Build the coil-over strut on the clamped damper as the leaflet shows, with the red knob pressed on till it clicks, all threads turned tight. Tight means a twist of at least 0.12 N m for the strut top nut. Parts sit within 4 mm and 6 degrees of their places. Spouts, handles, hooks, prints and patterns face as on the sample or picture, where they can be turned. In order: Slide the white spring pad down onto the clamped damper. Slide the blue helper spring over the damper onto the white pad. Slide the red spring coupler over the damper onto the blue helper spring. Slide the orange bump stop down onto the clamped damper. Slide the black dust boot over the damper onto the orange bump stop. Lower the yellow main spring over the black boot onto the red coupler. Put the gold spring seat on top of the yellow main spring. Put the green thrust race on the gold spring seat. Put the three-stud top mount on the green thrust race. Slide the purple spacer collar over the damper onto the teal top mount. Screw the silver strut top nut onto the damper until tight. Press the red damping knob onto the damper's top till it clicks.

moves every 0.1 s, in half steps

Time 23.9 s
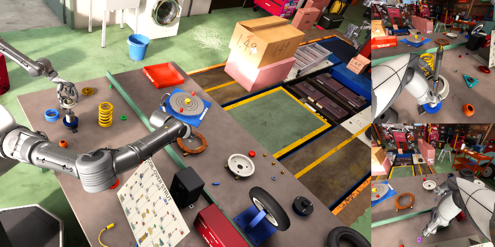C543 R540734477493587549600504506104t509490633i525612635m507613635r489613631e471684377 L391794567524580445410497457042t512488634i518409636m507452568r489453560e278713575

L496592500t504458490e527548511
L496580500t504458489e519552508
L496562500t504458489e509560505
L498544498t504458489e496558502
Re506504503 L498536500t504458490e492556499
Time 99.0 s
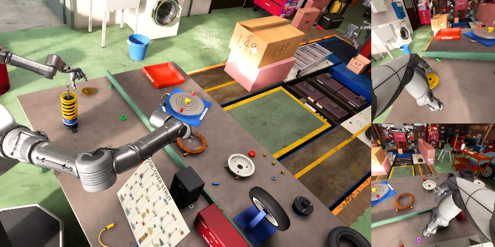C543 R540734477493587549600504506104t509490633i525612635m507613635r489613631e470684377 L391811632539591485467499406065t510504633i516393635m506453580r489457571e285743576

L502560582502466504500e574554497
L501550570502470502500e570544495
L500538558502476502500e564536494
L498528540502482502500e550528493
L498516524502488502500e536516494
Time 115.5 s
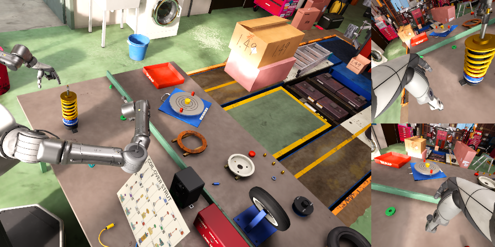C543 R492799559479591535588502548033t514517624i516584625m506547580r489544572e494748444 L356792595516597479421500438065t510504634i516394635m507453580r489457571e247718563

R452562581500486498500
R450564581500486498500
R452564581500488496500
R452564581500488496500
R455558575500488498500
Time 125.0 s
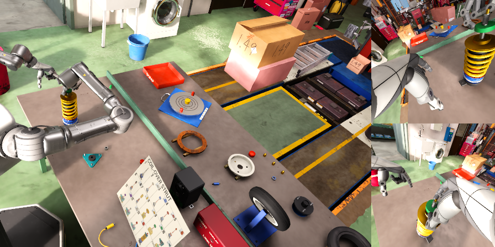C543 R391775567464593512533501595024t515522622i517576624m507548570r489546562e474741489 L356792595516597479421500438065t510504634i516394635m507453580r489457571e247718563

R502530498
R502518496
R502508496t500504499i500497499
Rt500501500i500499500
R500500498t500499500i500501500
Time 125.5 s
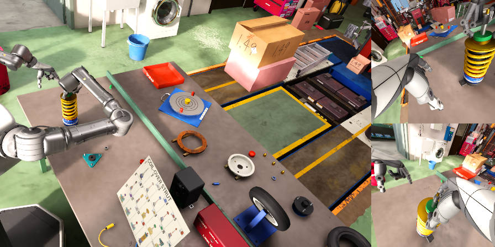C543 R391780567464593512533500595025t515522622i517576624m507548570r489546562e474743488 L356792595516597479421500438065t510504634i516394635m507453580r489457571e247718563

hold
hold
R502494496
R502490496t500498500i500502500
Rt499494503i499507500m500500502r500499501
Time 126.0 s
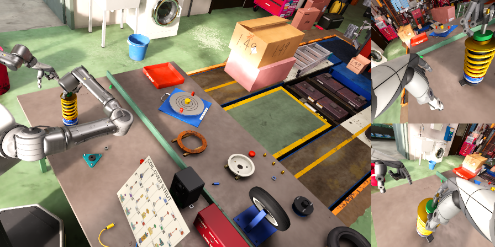C543 R391779567464593512533500595027t515520622i517578624m507548570r489546563e474743489 L356792595516596479421500438065t510504634i516394635m507453580r489457571e247718563

Ri499507501m500499505r500499505
Rt499497501i499504501m500499507r500499506
Rt500501499r500499506
R502496498m500500505r500499504
R504490496
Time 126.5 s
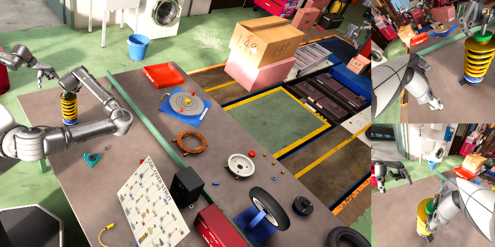C543 R391779567464593512533500595032t514518624i516584625m507547579r489543570e474743489 L356792595516597479421500438065t510504634i516394635m507453580r489457571e247718563

R506482495
R511472491r500500501
R521464486
R532462477
R541466468
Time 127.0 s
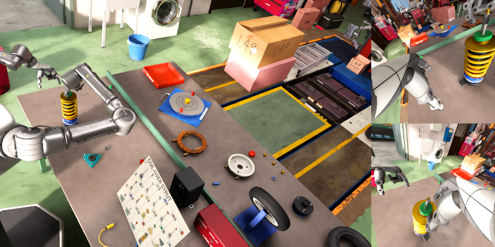C543 R396772564464593512533500594032t514517624i516584625m506547580r489543571e477738486 L356792595516596479421500438065t510504634i516394635m507453580r489457571e247718563

R550480457
R557498448
R560522440500500500500
R558544434
R554562432
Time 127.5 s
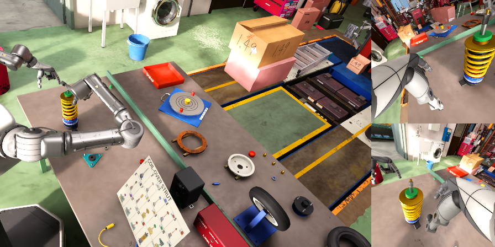C543 R411776550465593513533500594032t514517624i516584625m506547580r489543571e488738468 L356792595516596479421500438065t510504634i516394635m507453580r489457571e247718563

R550570433
R546576433
R544580433
R542580434
R543580431
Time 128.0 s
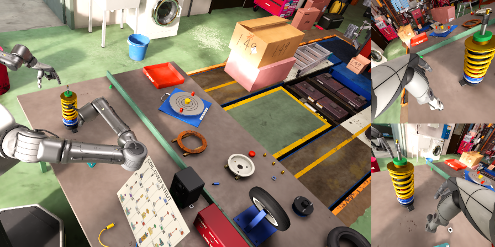C543 R422796533465593512533500595032t514517624i516584625m506547580r489543571e494746444 L356792595516596479421500438065t510504634i516394635m507453580r489457571e247718563

R543578431
R544578433
R544578433
R544576433
R542568438
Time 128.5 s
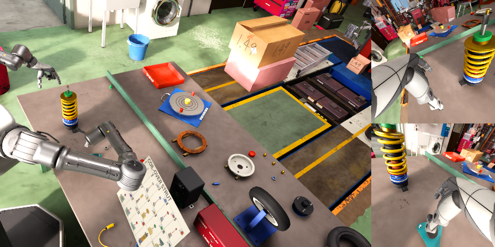C543 R432815518464593512533500595032t514517624i516584625m506547580r489543571e496748421 L356792595516597479421500438065t510504634i516394635m507453580r489457571e247718563

R537560444
R532550453
R525538463
R516524474
R509514485
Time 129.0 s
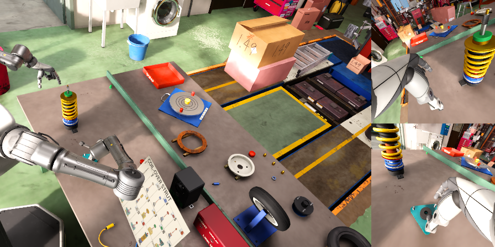C543 R440827507464593512533500595032t514517624i516584625m506547580r489543571e495747410 L356792595516597479421500438065t510504634i516394635m507453580r489457571e247718563

R503506492
hold
R500498498
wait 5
R498500500
hold
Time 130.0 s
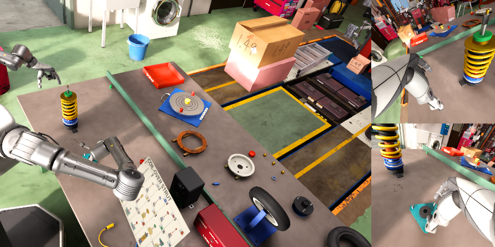C543 R441828506464593512533500595032t514517624i516584625m506547580r489543571e495747409 L356792595516597479421500438065t510504634i516394635m507453580r489457571e247718563

hold
R498498498
hold
R498500498
R496506500
R492512501
R488524501500502500500
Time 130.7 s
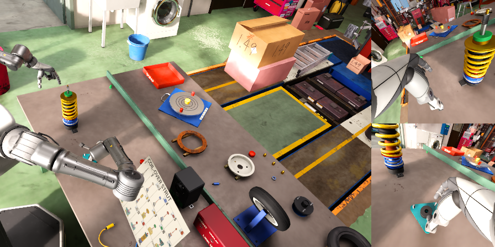C543 R440829507465593512533500594032t514517624i516584625m506547580r489543571e494748410 L356792595516597479421500438065t510504634i516394635m507453580r489457571e247718563

R484536504
R482544504
R482544504
R488536501
R492524501
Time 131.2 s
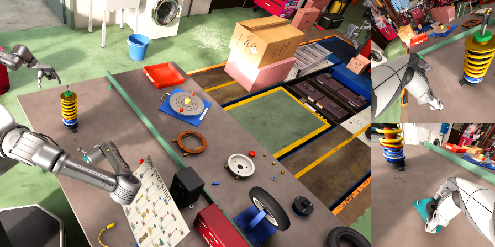C543 R436840508464593512533500594032t514517624i516584625m506547580r489543571e492759412 L356792595516597479421500438065t510504634i516394635m507453580r489457571e247718563

R496514498
R498508498
hold
hold
Rt501503499i501496499
Rt501507499i501493499
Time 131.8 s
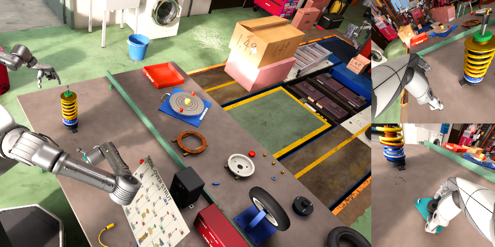C543 R436841508465593512533500594030t514519622i517582624m506547580r489543571e492760412 L356792595516597479421500438065t510504634i516394635m507453580r489457571e247718563

Rt501510499i501490499
Rt502510500i501489500
Rt500501500i500495500
Rt499498500i500498499
Rt499504499i501493497m500500497r500500497
Rt500511498i502488495
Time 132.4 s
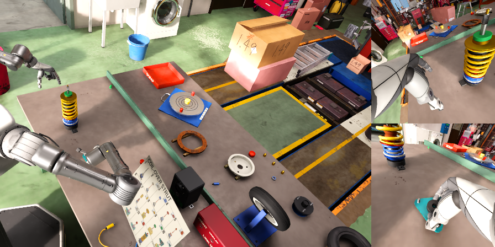C543 R436841508465593512533500594022t515523621i517575623m507547579r489543571e492761412 L356792595516597479421500438065t510504634i516394635m507453580r489457571e247718563

Rt500512498i502487495m500500497r500500497
Rt501514497i503485495m500500497r500500497
Rt501514497m500500497r500500497
Rt500514498m500500497r500500497
Rt501513498m500500497r500501497
R500496498t501513498m500500497r500501497
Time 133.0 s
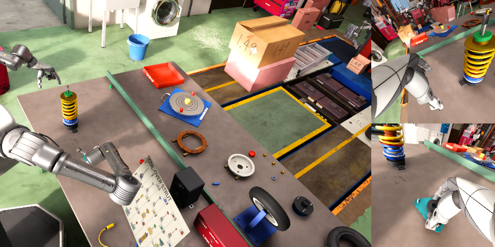C543 R436841508465593512533500594020t515524621i518574623m507548573r489544565e492761412 L356792595516597479421500438065t510504634i516394635m507453580r489457571e247718563

R500490500t501513498m500500497r500501497
R496478504t501511498i501488496m500500497r500501497
R493460509t501510498i501489497m500500497
R487442513t501512497i501488496m500501498r500501499
R484426520t501514497i502486495m500501498r500502499
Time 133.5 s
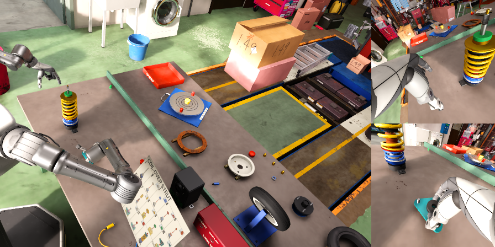C543 R435835510465593512534500594021t515524622i518574624m507548568r489545561e493758413 L357792595516597479421500438065t510504634i516394635m507453580r489457571e247718563

R479412528t501515496
R475404535500502500500t501515496
R471398537t501514496
R470396539
R468396539
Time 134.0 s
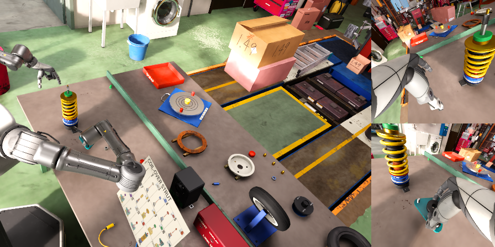C543 R429811519465593513535500594021t515524622i518574624m507549567r489547560e495751424 L357792595516597479421500438065t510504634i516394635m507453580r489457571e247718563

R468398539500500500500
R468400541500502500500
R466402542
R462402544
R462404546
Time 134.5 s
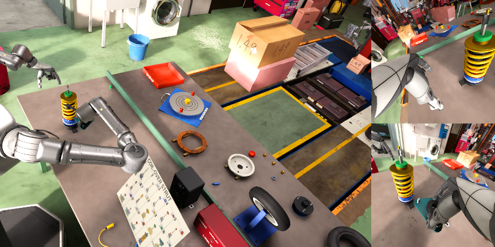C543 R420787530465593513536500593021t515524622i518574624m507549567r489547560e495744442 L356792595516597479421500438065t510504634i516394635m507453580r489457571e247718563

R461406550502502500500
R457410552
R453416555
R449424557500502500500
R446436564
